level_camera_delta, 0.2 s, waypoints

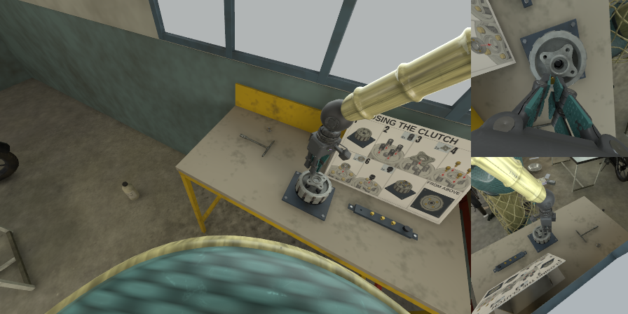R 282 586 440, 0 100 0, -90 0 -43, 9. Base. Camera 726, 0 77 63, 100 0 0

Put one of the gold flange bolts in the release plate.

R501505500500500500497 B500500500
